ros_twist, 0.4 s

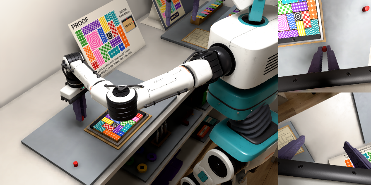R 498 -82 263, 1 0 -100, 26 97 1, 128. L 381 548 89, 1 1 -100, -31 95 1, 15. Base. Camera -518 945 992, 61 -47 -63, -61 -79 0

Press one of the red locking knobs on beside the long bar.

right_twist: {linear: {x: 0.000, y: 0.000, z: 0.000}, angular: {x: 0.00, y: 0.00, z: 0.00}}
right_gripper: {position: 0.128}
left_twist: {linear: {x: -0.008, y: -0.200, z: -0.007}, angular: {x: 0.00, y: 0.00, z: 0.00}}
left_gripper: {position: 0.007}
cmd_vel: {linear: {x: 0.000, y: 0.000}, angular: {z: 0.000}}
